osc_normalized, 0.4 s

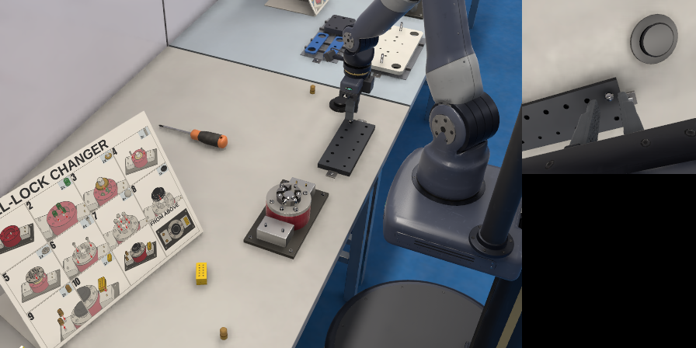R 350 -191 50, 0 0 -100, -1 -100 0, 27. Base. Camera 5 1190 1069, 30 -69 -66, -91 -40 0

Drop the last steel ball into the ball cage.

[-0.004, 0.000, -0.035, 0.010, 0.004, 0.001, 0.50, 0.000, 0.000, 0.000]
